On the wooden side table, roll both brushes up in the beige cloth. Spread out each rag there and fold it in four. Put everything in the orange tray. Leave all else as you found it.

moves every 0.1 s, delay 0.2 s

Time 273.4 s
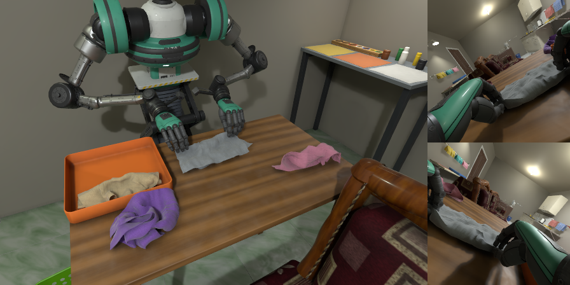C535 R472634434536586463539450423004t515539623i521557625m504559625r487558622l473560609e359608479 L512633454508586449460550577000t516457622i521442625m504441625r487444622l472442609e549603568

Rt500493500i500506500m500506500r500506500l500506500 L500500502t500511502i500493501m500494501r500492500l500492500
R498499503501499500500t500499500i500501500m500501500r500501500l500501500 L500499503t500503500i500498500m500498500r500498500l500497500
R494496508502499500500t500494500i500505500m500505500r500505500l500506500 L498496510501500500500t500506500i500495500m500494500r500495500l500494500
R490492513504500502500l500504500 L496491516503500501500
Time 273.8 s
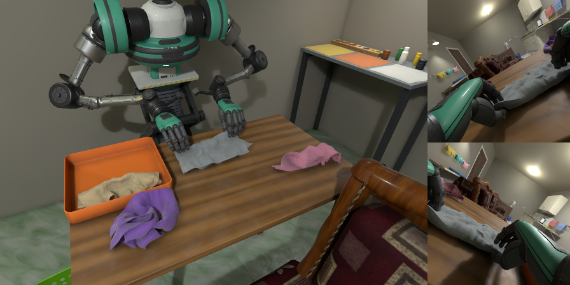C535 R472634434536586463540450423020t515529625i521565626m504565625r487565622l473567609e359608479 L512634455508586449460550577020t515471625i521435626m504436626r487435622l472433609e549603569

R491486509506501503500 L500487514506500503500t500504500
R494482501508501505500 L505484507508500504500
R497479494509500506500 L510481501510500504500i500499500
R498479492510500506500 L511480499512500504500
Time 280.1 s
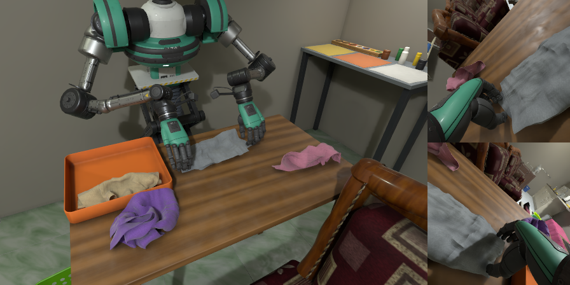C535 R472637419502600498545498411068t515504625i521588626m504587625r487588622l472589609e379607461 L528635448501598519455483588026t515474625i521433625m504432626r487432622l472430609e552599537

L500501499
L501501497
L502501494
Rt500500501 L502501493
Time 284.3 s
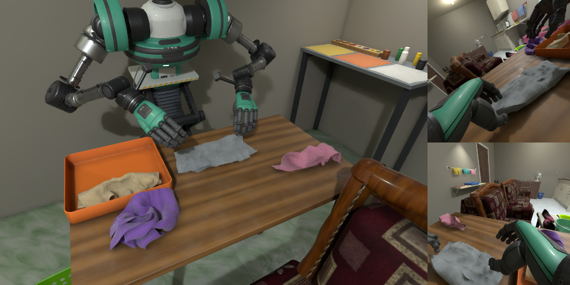C535 R472607414566573519545483412048t515517624i521579626m504581625r487580622l473582609e361604469 L519627450485593468485530594035t515478625i521428626m504428626r487428622l473426609e557594567

R501493497507497487500t500498500l500499500 L500509499
R501493497506497488500m500499500r500498500l500498500 L501510499m500501500r500501500
R500494498505498489500i500499500m500499500l500499500 L501509499
R500495499504499491500t500501500 L500508499
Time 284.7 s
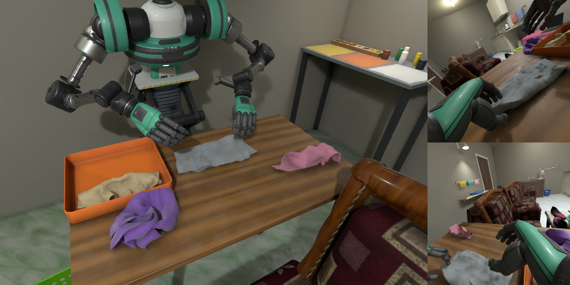C535 R472604413575561526545483412046t515516624i521578626m504578625r487579622l473580609e361605471 L519631449485593467485531594035t515478625i521428626m504428626r487428622l473426609e556595567

R500497499503499495500 L500504499t500499500
hold
hold
L500500500
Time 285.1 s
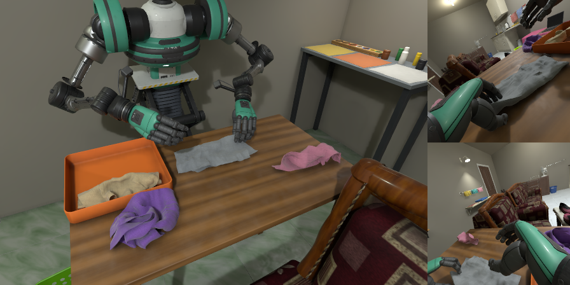C535 R473601412581549531545483412045t515517624i521577626m504577625r487578622l473579609e362606472 L519634449484593467485531594034t515478625i521428626m504429626r487428622l473426609e555596567

hold
Lt500498500i500503500m500501500r500503500l500504500
Lt501493499i500505499m500502499
Lt500498500i500502500m500501500
Lt500494499i500503499m500502499
Lt500499500i500502500m500502500r500502500l500502500
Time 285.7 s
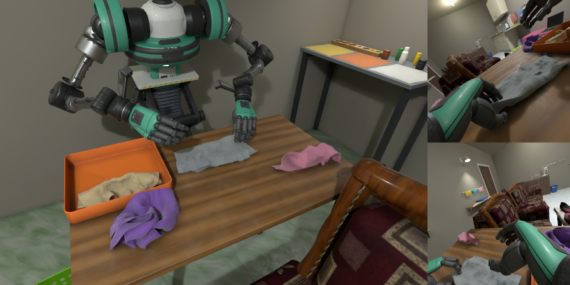C535 R473601412581549532545483412045t515517624i521577626m504577625r487578622l473579609e362606472 L519634449485593467485531594027t515473624i521432625m504430625r487431622l473429610e555596567

Lt500498500i500504500m500505500r500504500l500503500
Lr500503500
Lt500497500i500501500m499500500r500504500l500505500
Lt500499500m500501500r500501500l500501500
Lt500497500i500502500r500505500l500505500
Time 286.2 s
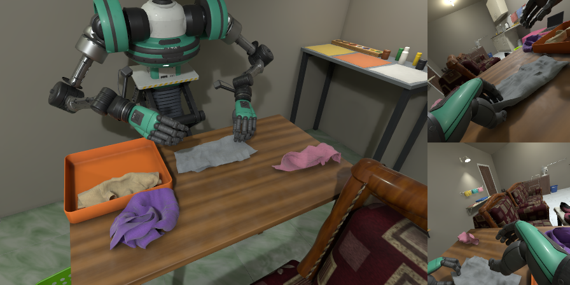C535 R473601412581550532545483412045t515517624i521577626m504577625r487578622l473579609e362606472 L519634449485593467485531594021t515471624i521435625m504435625r487435622l472433610e555596567

Lt500499500r500502500l500502500
Lt499500500i500501500r500503500l500503500
Lt500495499i500502499m500502500r500503500l500503500
Lt500499500i500502500r500499500l500500499
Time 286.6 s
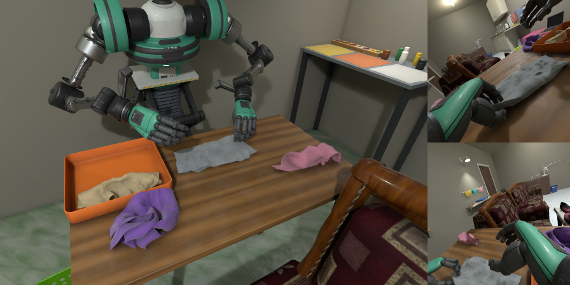C535 R473601412581550532545483412045t515517624i521577626m504577625r487578622l473579609e362606472 L519634449485593467485531594018t515469624i521437625m504435625r487439622l472437610e555596567

Lt500499500i500501500m500501500r500502500l500502500
Lt500495499i500503500m500501500r500502500
Lt501489497i500506498m500503499r500503500l500503500
Lt501489497i500506498r500502500
Li500505499m500503499r500502500
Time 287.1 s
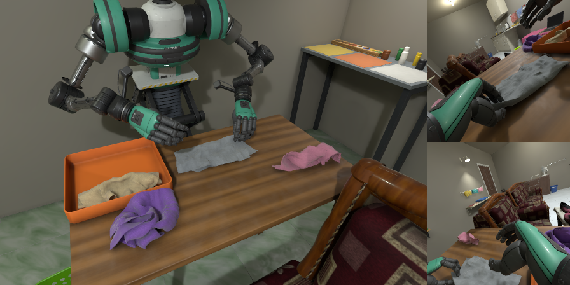C535 R473601412581550532545483412045t515517624i521577626m504577625r487578622l473579609e362606472 L519634449485593467485531594011t515465623i521440625m504437625r487441622l472439610e555596567

Lt500496499l500501500
Lm500502500
Lt500496499i500504499r500501500l500502500
Lt500495499m500502500r500502500
Ll501502500
Lt500494498i500505498m500502499r500502500
Ll500502500
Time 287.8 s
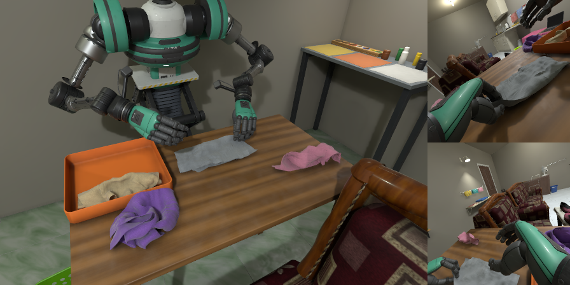C535 R473601412581550532545483412045t515517624i521577626m504577625r487578622l473579609e362606472 L519634449485593467485531594000t516458622i521443625m504441624r487445622l472443609e555596567

hold
Lm500502500
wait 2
L498491498501499501500
L497482495501498502500i499506499r500501500e504498491
Re497498499 L495474492501497502500
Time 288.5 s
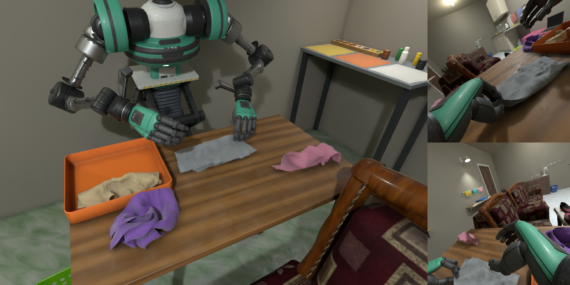C535 R473601412581550532545483412045t515517624i521577626m504577625r487578622l473579609e362606472 L519633449484593468485530594000t516457622i521443624m504442625r487446622l472445609e555596567

L495471491501496502500m500502499
L495467490501495503500t501493498i500506498
L495466489502495503500m500502499r500501500l500501500
L496466489502495502500
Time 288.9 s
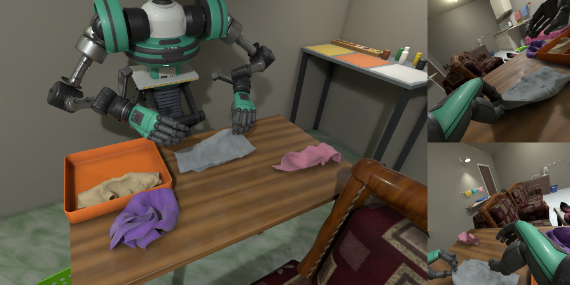C535 R473601412581550532545483412045t515517624i521577626m504577625r487578622l473579609e361606472 L517622445483593468478528593000t515458622i521444625m504443624r487447622l472445609e556597561

L496467489501496501500i499507498
L496468489501496501500m500503499
L497469488502496501500
L497470487502496501500t501492497
